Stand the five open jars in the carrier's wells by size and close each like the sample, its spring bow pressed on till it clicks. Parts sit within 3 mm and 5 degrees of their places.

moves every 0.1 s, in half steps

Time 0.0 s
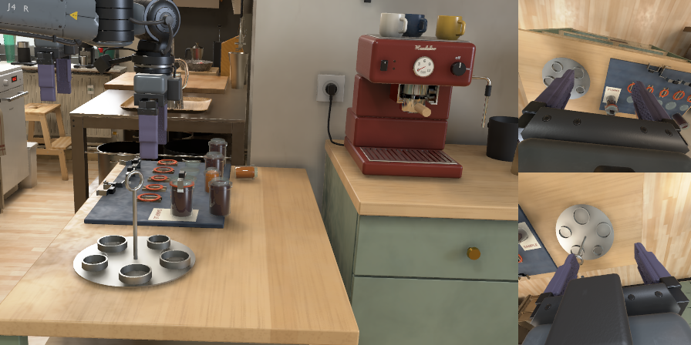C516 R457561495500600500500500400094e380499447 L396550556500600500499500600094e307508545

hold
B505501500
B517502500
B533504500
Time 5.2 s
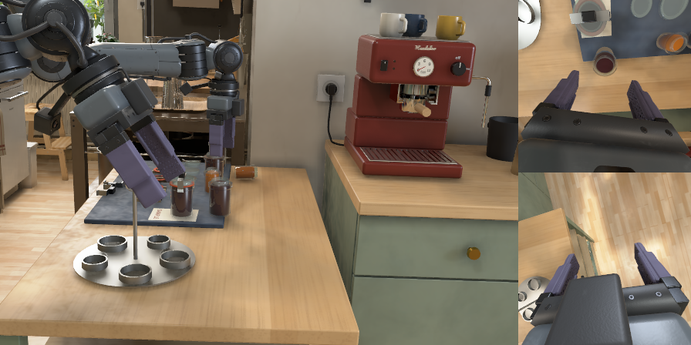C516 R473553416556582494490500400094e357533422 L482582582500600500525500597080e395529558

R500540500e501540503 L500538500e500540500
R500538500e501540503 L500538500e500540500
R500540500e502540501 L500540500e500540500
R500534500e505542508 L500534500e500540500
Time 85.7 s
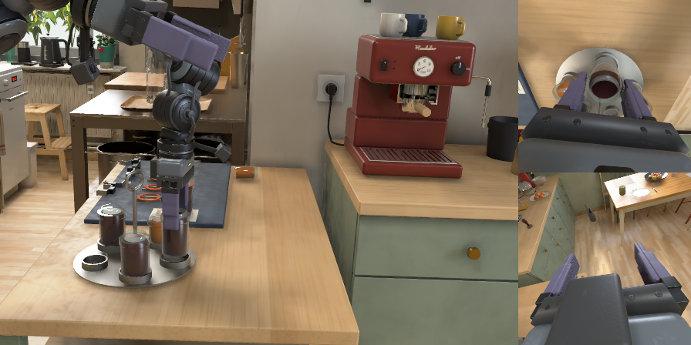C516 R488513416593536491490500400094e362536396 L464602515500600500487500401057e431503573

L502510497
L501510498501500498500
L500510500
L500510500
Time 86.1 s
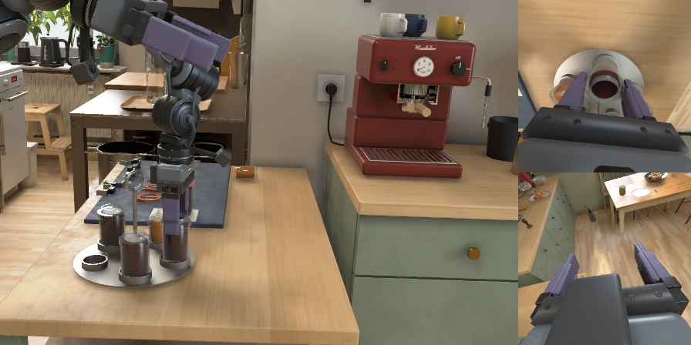C516 R488513416593536491490500400094e362536396 L464604514500600500487500401057e431504572

L500510500
L500508500
L500508500
L502506501
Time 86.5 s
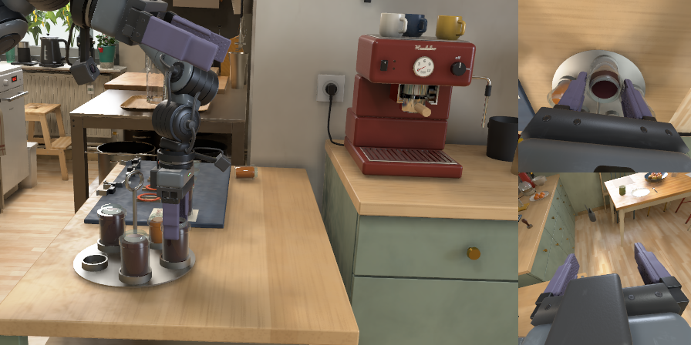C516 R488513416593536491490500400094e362536396 L464606514500600500487500401057e430505571

hold
hold
L500498500
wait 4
L500500500500500500513
hold
hold
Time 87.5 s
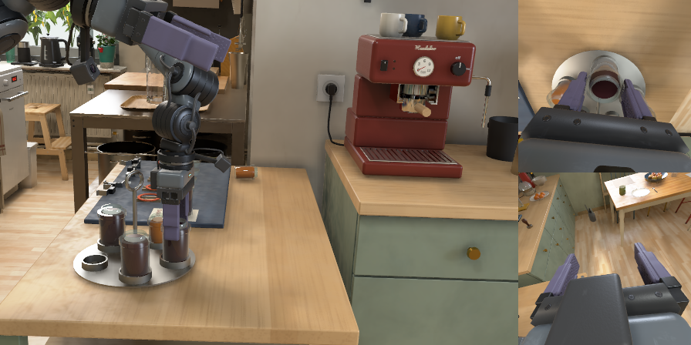C516 R488513416593536491490500400094e362536396 L464607514500600500487500401057e430505571

hold
hold
hold
hold
hold
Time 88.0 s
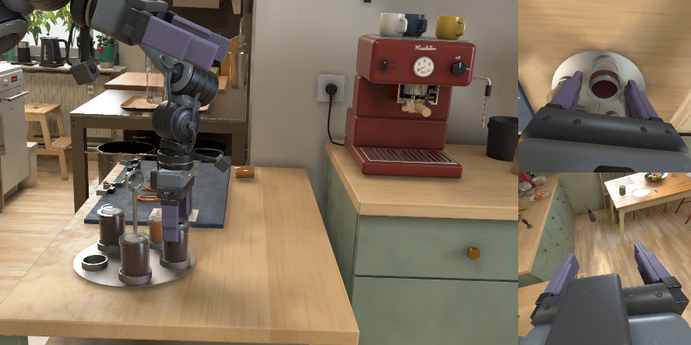C516 R488513416593536491490500400094e362536396 L464607514500600500487500401070e430505571

L501490503
L501478506
L501458517499498497500
L499440531499498494500
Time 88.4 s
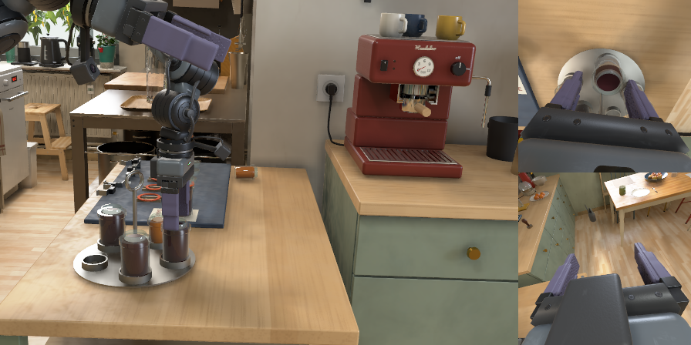C516 R488513416593536491491500400094e362536396 L464600517502600500488500401070e430503575

L501436558498498492500
L501444579499498490500
L499456593499498487500
L500466595497498486500
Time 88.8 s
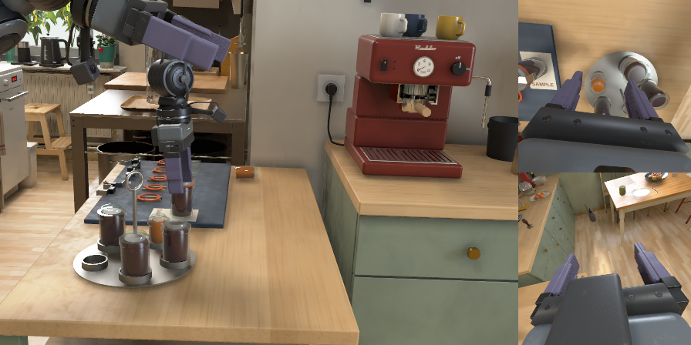C516 R488513416593536491491500400094e362536396 L464588534511599499489500401070e425496594

L500476598499498487500
L500484603500496486500
L500488603498496484500
L500492603498498484500
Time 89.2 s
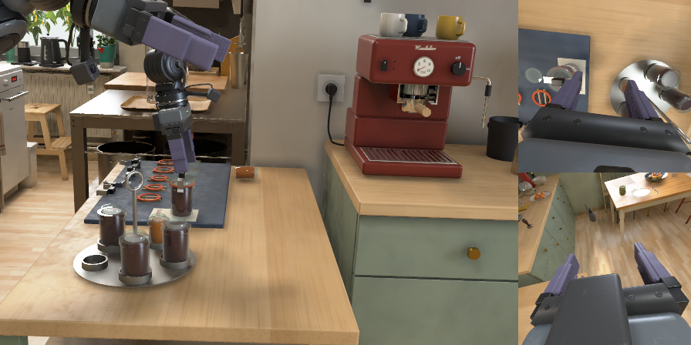C516 R488513416593536491491500400094e362536396 L464585554521598498492500400070e411489613

L500494603498498484500
L500498603498496484500
L500500603498496484500
L500500603499498483500
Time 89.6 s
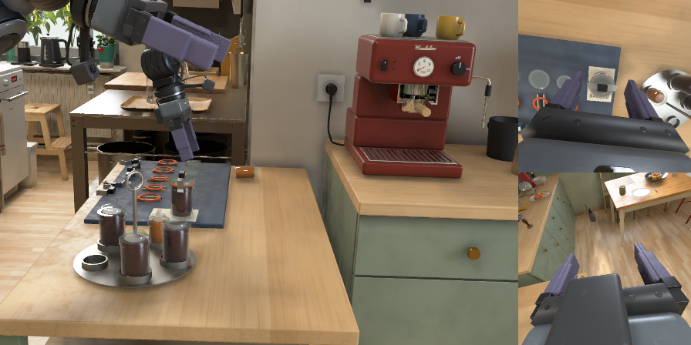C516 R488513416593536491491500400094e362536396 L465584580534594498494500400070e395482625

L501502605499498483500
L499504604498496484500
L500504603498496484500
L500506603499496483500
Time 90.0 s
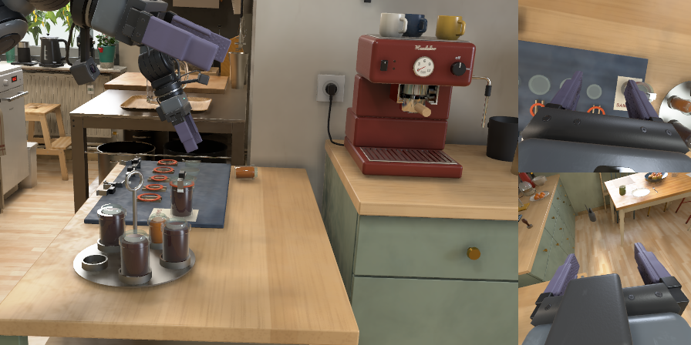C516 R488513416593536491491500400094e362536396 L465585603545589498496500400070e383475631

L500506603501498484500
L500508603501498484500
L500508603499496483500
L499508604498496484500
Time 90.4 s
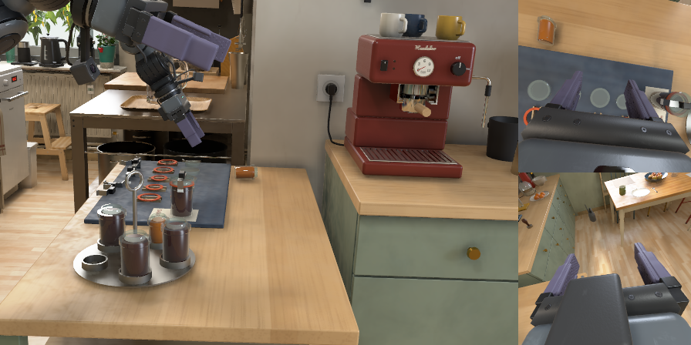C516 R488513416593536491491500400094e362536396 L465586626555583499499500400070e376472633

L499506604500498486500
L500506603501496484500
L500508603501496484500
L499510600501498484500e514522493
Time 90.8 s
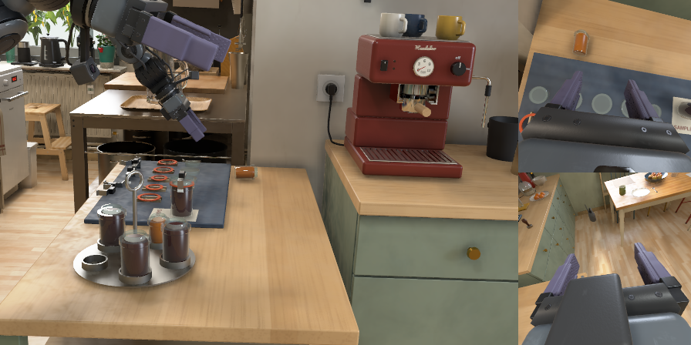C516 R488513416593536491490500400094e362536396 L465588649565576500501500400070e376474633

L499508590500498486500
L502508578500496488500
L498514554501496491500
L499514528
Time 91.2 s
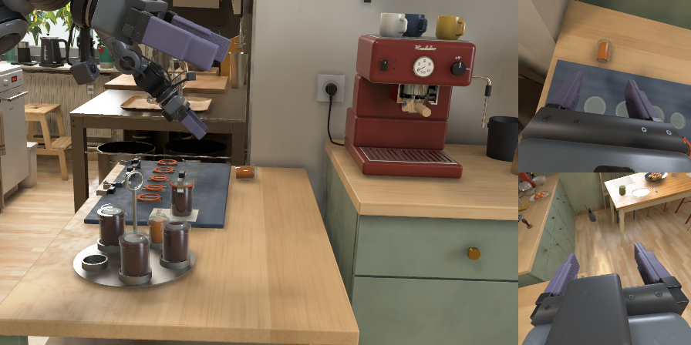C516 R488513416593536491490500400094e362536396 L465590664571571501502500400070e379481630

L500508512
hold
hold
hold
B501500500
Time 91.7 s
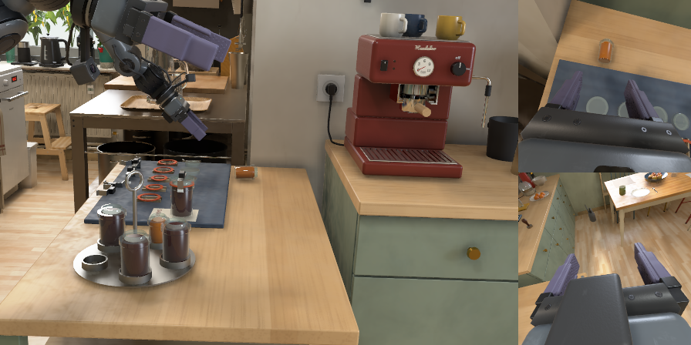C516 R488513416593536491490500400094e362536396 L465591665571571502502500400070e380483630

B510500500
B525500500
B537500500
B540500500
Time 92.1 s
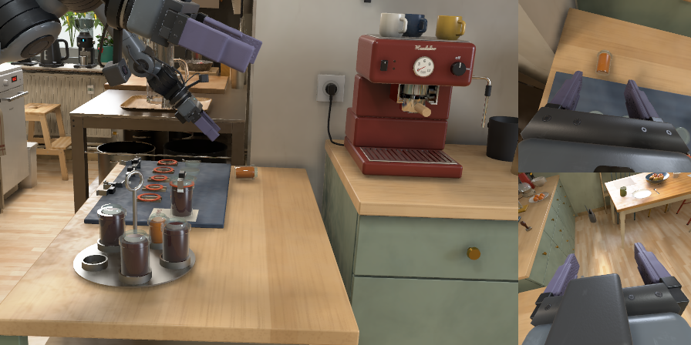C516 R500513416593536491490500400094e371536396 L477591665571570502502500400070e389483630

B533500500
L494502501500500500500 B518500500
hold
hold
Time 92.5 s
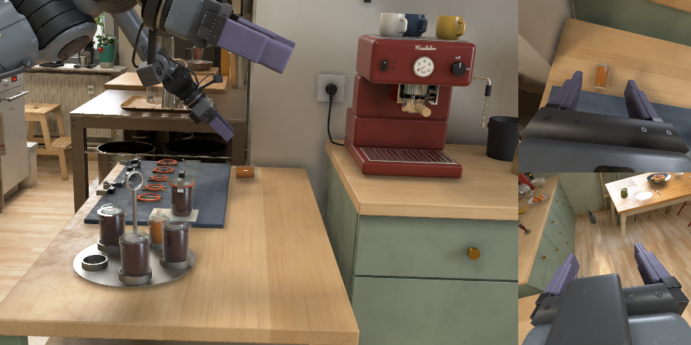C516 R507513416593536491490500400094e381536397 L484591665571571502502500400070e399483630

hold
hold
hold
hold
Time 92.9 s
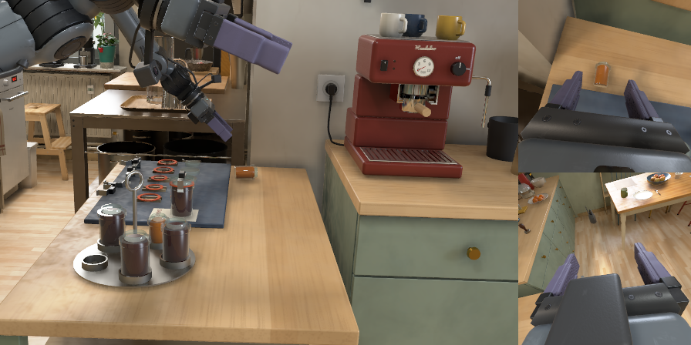C516 R507513416593536491490500400094e380536397 L483591665571570502502500400070e398483630

R500502500 L500502500
R500512500e500512500 L500512500e500512500
R500528500e500530500 L500528500e500528500
R500542500e500540500 L498542499e500542500
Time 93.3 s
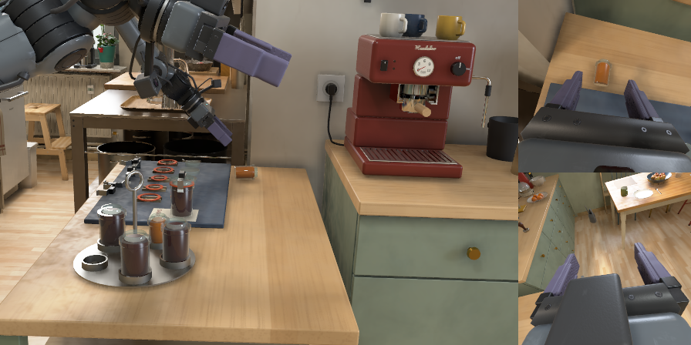C516 R507516416593536491491500400094e380539397 L483594665571571502502500400070e398486630

R500550500e496542499 L500550500e502550497
R500550500e496542499 L500550500e503550495
R500544500e497542501 L500546500e501546498
R500540500e500540500 L500540500e500540500
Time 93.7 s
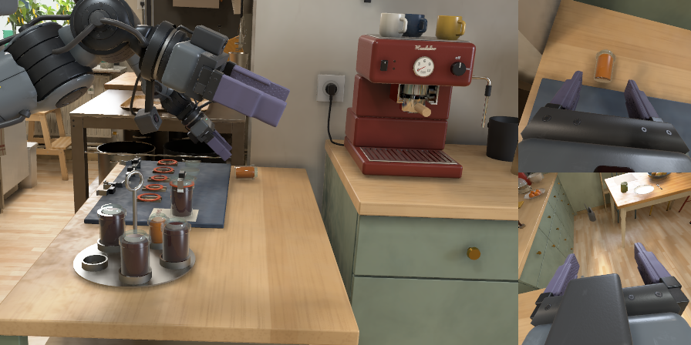C516 R507527416593536491491500400094e379548397 L483605665571570502502500400070e399497629

R500536500e503540499 L500536500e499534502
R500522500e507538500 L500522500e494522506
hold
hold
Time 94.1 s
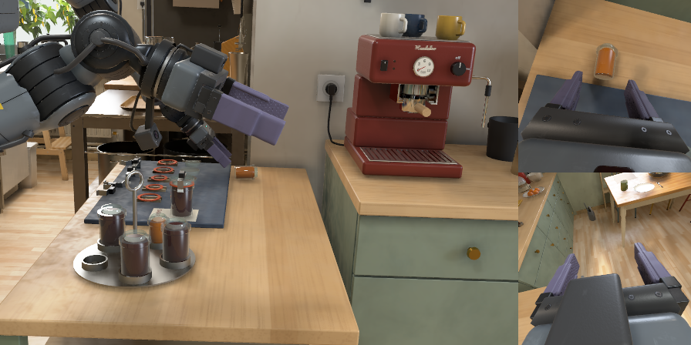C516 R507532416593536491490500400094e380555397 L483610665571570502503500400070e398502630

hold
hold
hold
R500502500 L500502500500500500495
hold
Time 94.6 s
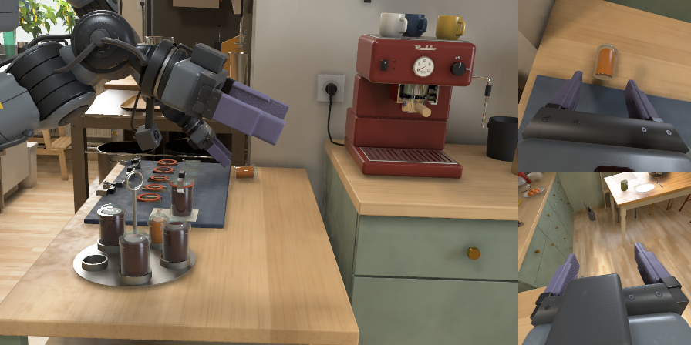C516 R507532416593536491490500400094e380555397 L483610665571570502502500400070e398502630

L500500500
hold
L500500500500500500495
L500500500
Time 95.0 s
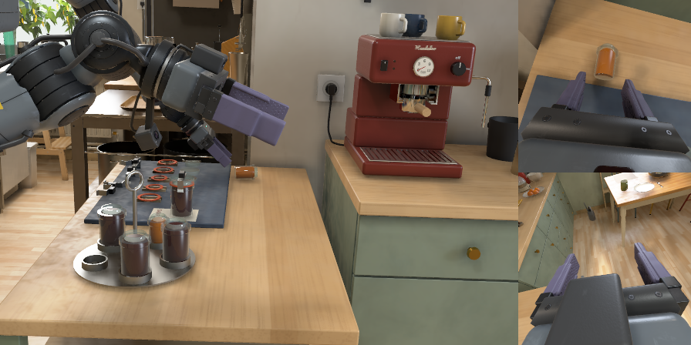C516 R507532416593536491490500400094e380555397 L483610665571570502502500400060e398502630

L500500500500500500495
hold
hold
hold
L504506501
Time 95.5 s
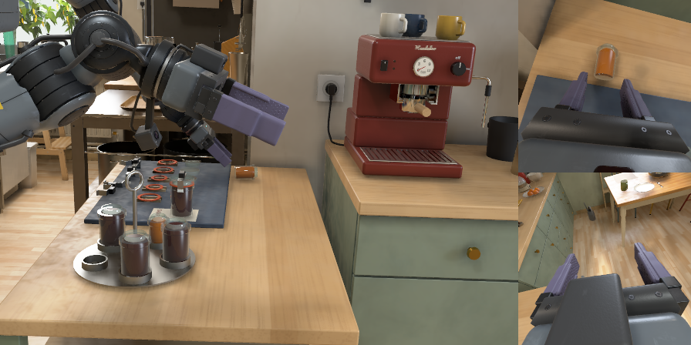C516 R507532416593536491490500400094e380555397 L483610665571570502502500400055e398502630

L512512500
L524522499
L533532500
L537536502
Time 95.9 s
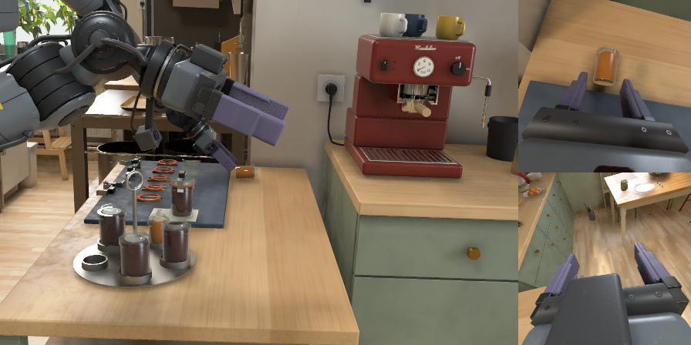C516 R507532417593536491490500400094e380555397 L487614665571570502502500400055e403509626

L533534500
L526526500
L516516501
hold
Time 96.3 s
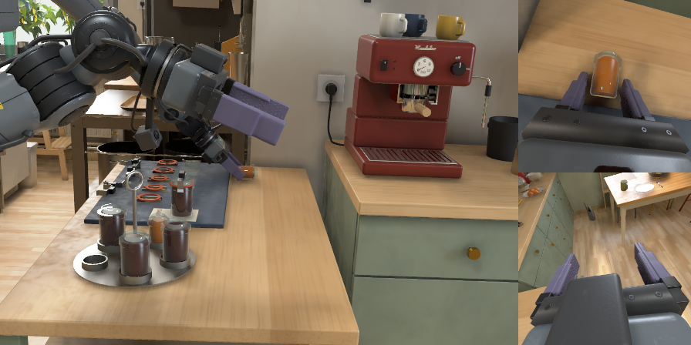C516 R507532416593536491490500400094e380555397 L494621665571570501502500400055e410519618

hold
hold
L500502500500500500460
L500502500500500500460
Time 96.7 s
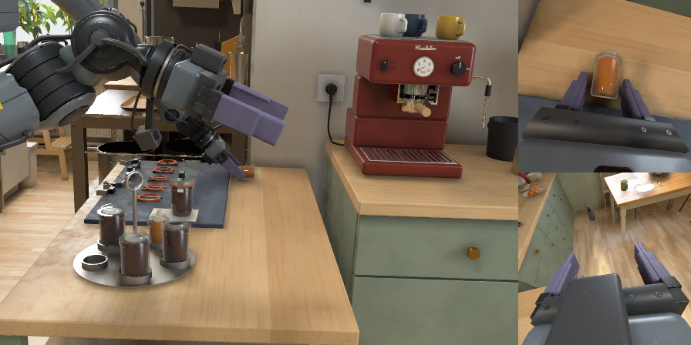C516 R507532416593536491490500400094e380555397 L494621666571570502502500400055e410520618

L501500498500500500460
hold
hold
L500500500500500500460
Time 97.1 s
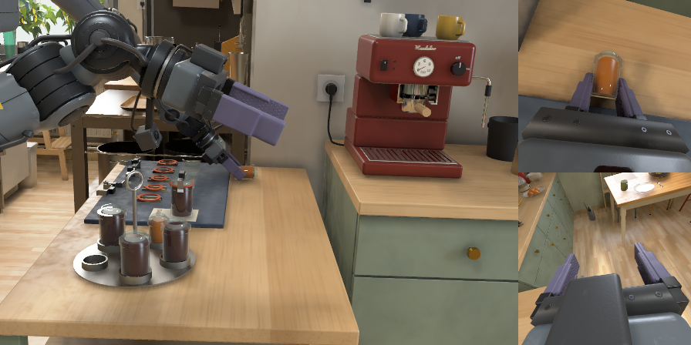C516 R507532416593536491490500400094e380555397 L494621665571570502502500400039e410520618

L500500500500500500490
L500500500500500500490
L500500500500500500490
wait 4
L500488500
L500474500
L497460501500502500500
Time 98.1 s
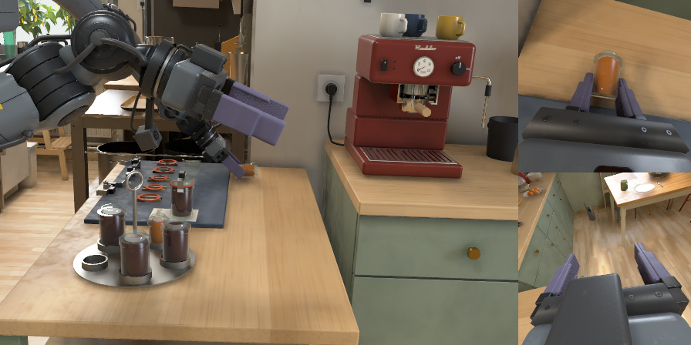C516 R507532416593536491490500400094e380555397 L494618665571571502503500400038e408516621

L494454494500504500500
L484460480500512500500
L472470463500520500500
L462470449498528499500
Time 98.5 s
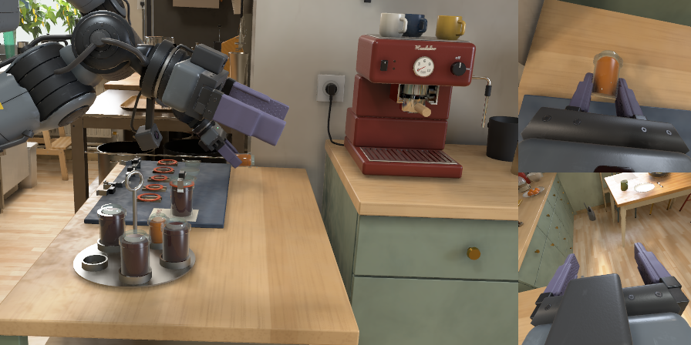C516 R507532416593536491491500400094e380555397 L490610661571571496494501400038e402504628

L454466439498534499500
L450462434498536499500
L450462434498536499500
L456470440499534502500
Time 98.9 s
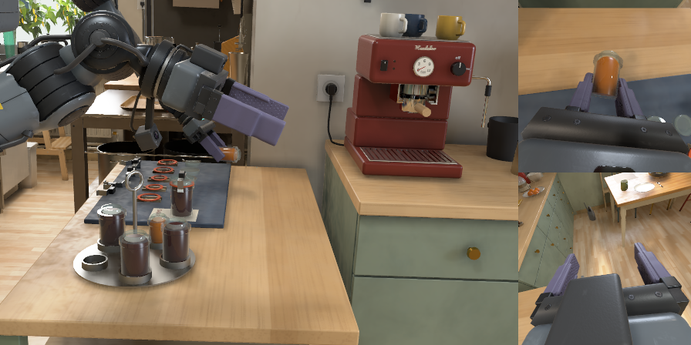C516 R507532416593536491491500400094e380555397 L481603649568570480472501404038e393492633

L462480449499530502500
L470508461498522499500
L478538471498516499500
L487562480500510500500
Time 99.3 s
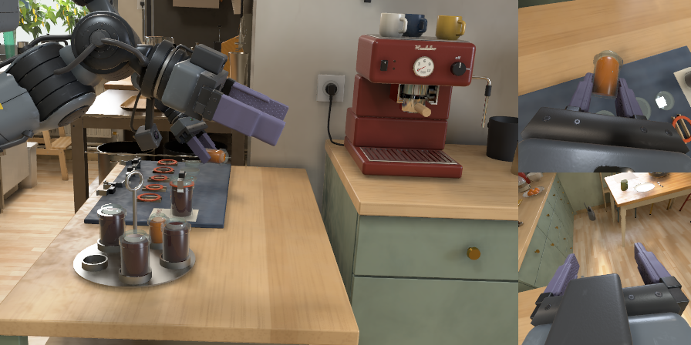C516 R507532417593536491490500400094e380555397 L473604638562570466453500412038e392491634

L494570491500506500500
L497558498
L498536499
L500516500
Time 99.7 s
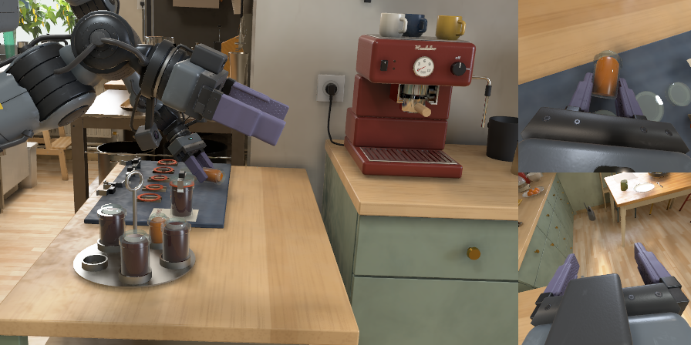C516 R507532416593536491490500400094e380555397 L472616636561570464450500413038e397502630

hold
hold
L501500503
L501504503
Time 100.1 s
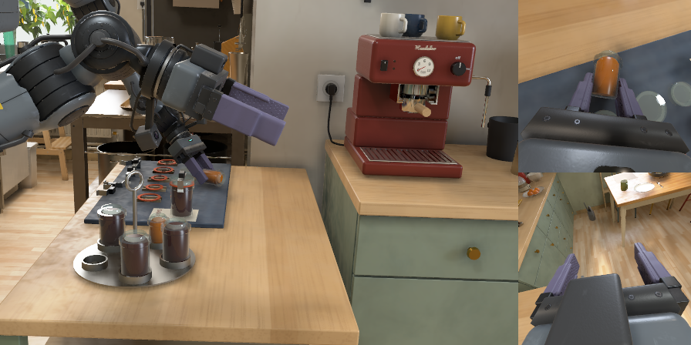C516 R507532416593536491490500400094e380555397 L472617637561571465450500413038e397503630

L502508501
hold
L500502500
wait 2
L500500500500500500513
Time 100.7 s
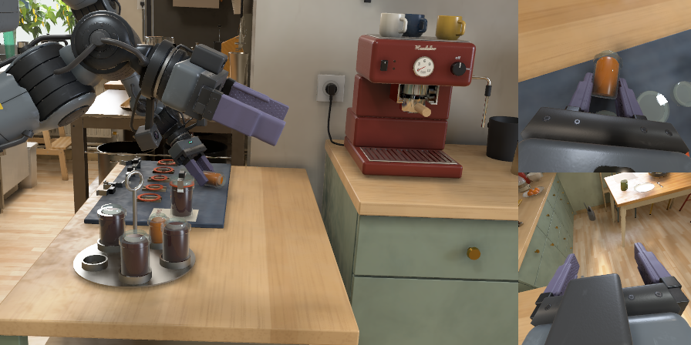C516 R507532416593536491490500400094e380555397 L472618637561571465450500413038e397504629

hold
hold
hold
hold
hold
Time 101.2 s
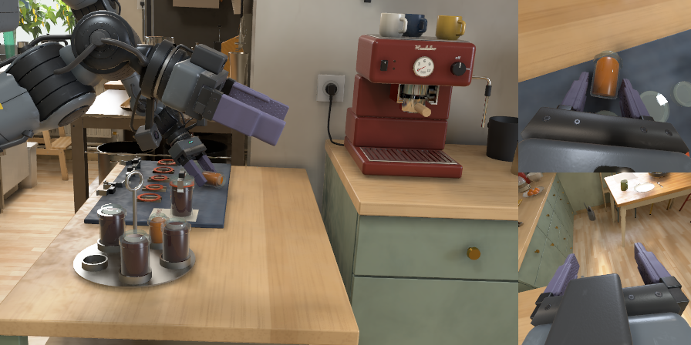C516 R507532416593536491490500400094e380555397 L472618637561571465450500413051e397504629

L500488500
L500476500
L503462502504500505500
L506454499508500513500
